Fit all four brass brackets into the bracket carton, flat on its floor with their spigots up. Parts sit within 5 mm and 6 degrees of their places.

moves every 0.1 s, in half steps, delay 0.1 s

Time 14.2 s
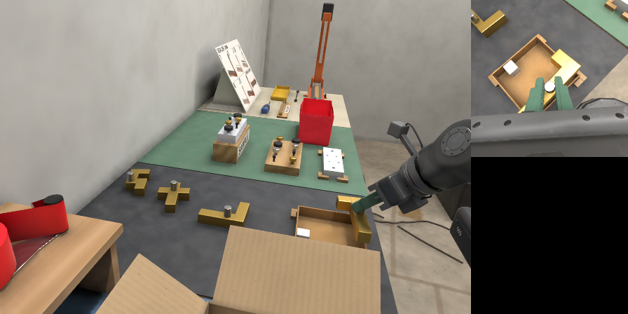C525 R564592390462576552581500559015e627466374

R502512502
R502504502500500500500
hold
hold
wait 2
R503498504
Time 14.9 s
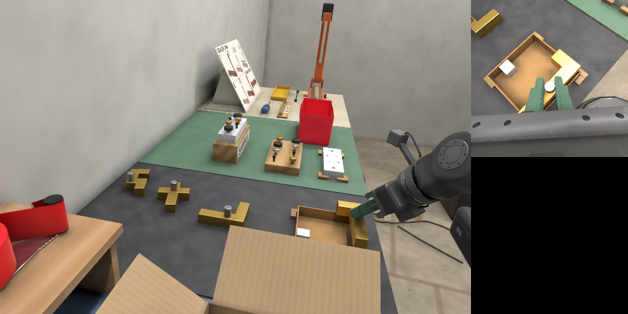C525 R564594390463576554582500557015e623468371

hold
hold
hold
R500504500
R500508500
R500512500500498502500
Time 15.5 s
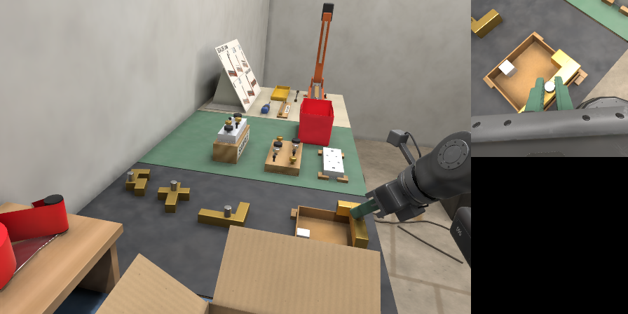C525 R564595390463576554582500557015e622468371

R502516502
R502520502500500500500
R500520500
R500518500
R502516502
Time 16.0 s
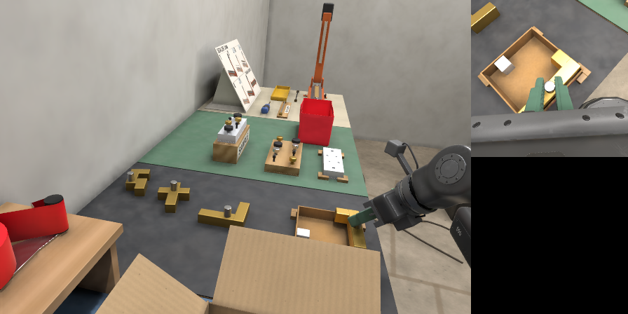C525 R564600390462575554582501557015e617471370

R504514501
R502508502
hold
hold
R502500500
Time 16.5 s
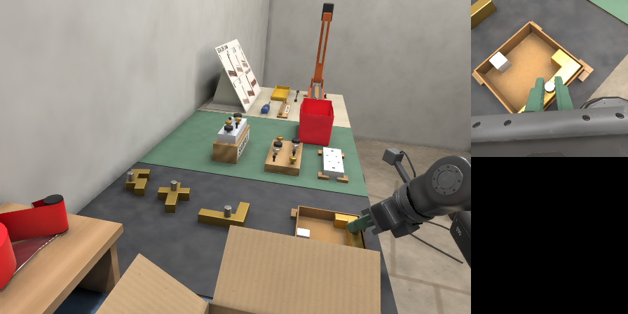C525 R564603390462576554582501557015e614473369

hold
R502500500500502500525
hold
hold
R500500502
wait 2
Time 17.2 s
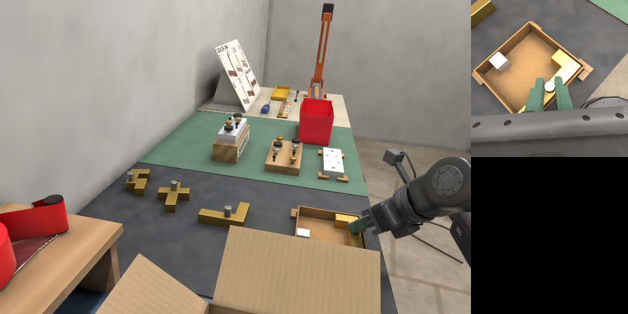C525 R564603390463575554583500556015e614473368

hold
hold
hold
hold
R502496502
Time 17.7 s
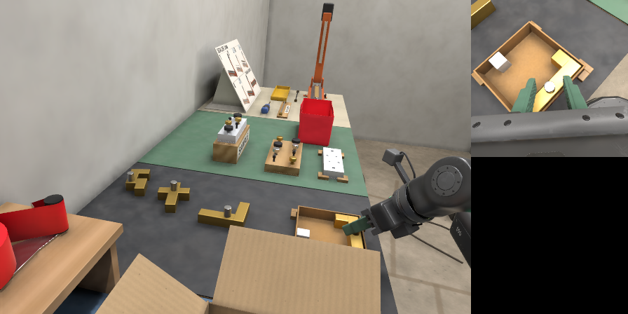C525 R564603390463575554583500556040e613474369

R502482502
R498464500500498502500
R484444503501494504500
R466434505499488506500
R431450510501484506500
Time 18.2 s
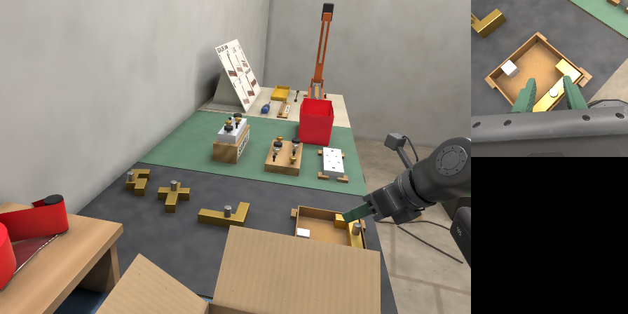C525 R562594391459575553581502559040e620469371

R399472515503482505500
R383490518503478504500
R381496517502474502500
R381500517505472503500
R383502516505472503500
